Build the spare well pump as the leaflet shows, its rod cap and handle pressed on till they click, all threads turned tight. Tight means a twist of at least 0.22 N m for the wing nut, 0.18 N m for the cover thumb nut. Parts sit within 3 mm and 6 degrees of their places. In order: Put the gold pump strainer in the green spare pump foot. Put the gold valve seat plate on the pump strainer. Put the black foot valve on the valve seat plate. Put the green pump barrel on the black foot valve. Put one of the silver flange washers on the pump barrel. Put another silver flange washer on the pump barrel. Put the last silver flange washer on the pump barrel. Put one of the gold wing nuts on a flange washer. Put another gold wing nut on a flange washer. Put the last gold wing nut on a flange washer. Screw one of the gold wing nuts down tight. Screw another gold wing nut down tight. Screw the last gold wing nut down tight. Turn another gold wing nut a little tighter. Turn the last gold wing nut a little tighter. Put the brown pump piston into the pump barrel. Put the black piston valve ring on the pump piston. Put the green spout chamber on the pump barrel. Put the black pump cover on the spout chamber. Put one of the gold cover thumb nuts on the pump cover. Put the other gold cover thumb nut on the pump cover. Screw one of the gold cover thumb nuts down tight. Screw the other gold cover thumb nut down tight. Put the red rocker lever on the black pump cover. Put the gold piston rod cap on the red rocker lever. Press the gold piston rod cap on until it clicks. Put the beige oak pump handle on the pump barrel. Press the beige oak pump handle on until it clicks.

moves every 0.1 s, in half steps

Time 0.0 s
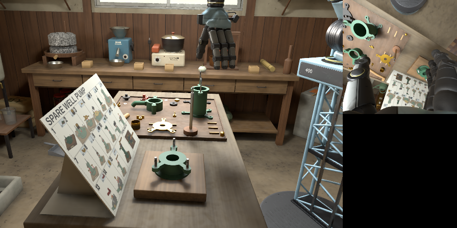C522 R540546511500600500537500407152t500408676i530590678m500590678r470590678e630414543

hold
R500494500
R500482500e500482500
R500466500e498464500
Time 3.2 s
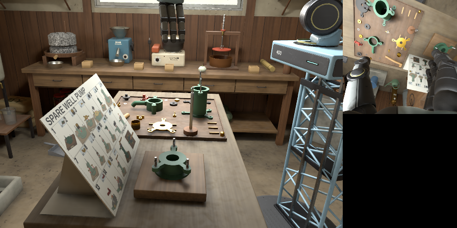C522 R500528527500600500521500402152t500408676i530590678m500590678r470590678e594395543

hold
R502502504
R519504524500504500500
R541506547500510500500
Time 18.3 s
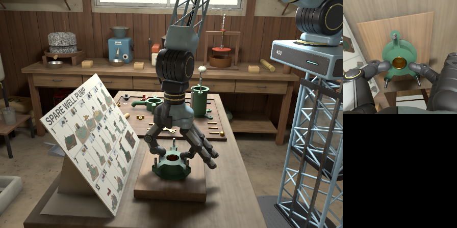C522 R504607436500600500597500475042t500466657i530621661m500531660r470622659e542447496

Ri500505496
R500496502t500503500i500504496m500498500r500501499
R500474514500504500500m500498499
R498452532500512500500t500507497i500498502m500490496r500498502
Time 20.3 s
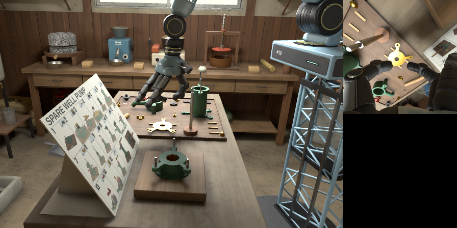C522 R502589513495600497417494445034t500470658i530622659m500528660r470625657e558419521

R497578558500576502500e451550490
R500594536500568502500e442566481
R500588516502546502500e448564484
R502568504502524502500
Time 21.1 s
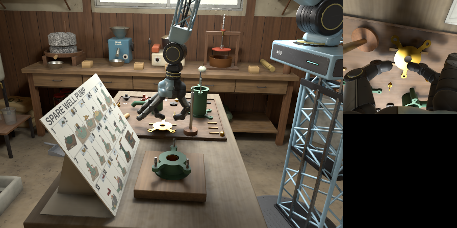C522 R501613522493600500400493497034t500470658i530622659m500527660r470625657e544435518

R500500500
hold
hold
hold
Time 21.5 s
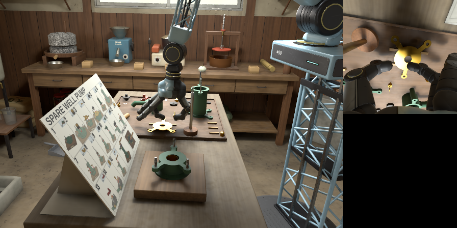C522 R501613522493600500400493497034t500470658i530622659m500527660r470625657e544435518

R500520502
R500538502500502500500
R498542500
R500532500
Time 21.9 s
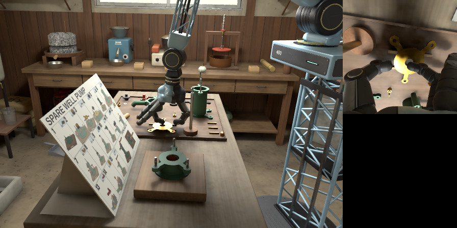C522 R501619523493600500400493498034t500470658i530622659m500527660r470625657e540440519

R502518500
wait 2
R500502500
Rt500502500i500503497m500499500
Rt500505500m500495500
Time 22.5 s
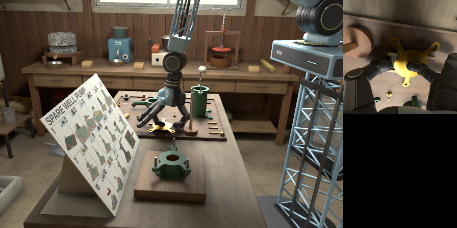C522 R501622523493600500400493497033t500470658i530622660m500527660r470625657e539442519

Rt500509500m500492500
Rt500507500i500503497m500494500
Rt500500499i500502498m500498498r500498502
Ri500501499m500498498r500495504
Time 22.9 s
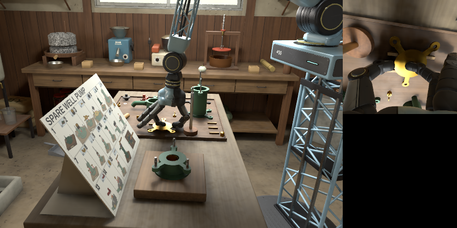C522 R501622523493600500400493497024t500475658i530621661m500523660r470624657e539442519

R500500500t500502499i500501499m500495498r500494505
R500492500i500501499r500495504
R500482500t500503499i500501499
R500474502t500503499m500496499r500498502
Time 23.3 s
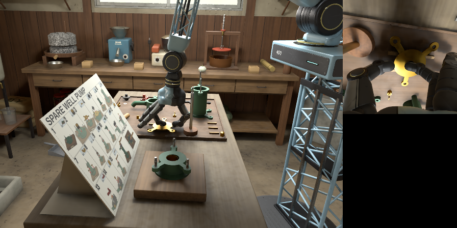C522 R501620523493600500400493497023t500476657i530618663m500522660r470618662e540441519

R500468500m500495498
R500466500
R500468500m500494497
R500480500
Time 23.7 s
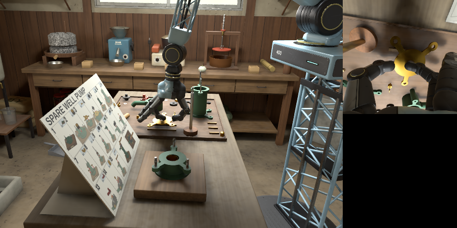C522 R501613523493600500400493497022t500476657i530617663m500522661r470617663e544436518

hold
hold
R500468500
R500432500
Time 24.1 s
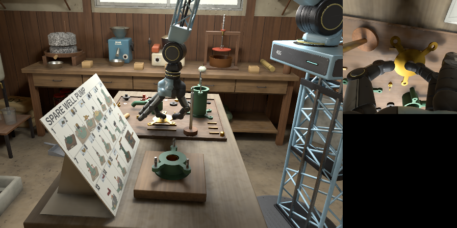C522 R501611523493600500400493497022t500476657i530617664m500522661r470617663e546433518

R500402500500500502500
R500388500
R500378500502500502500
R500372496
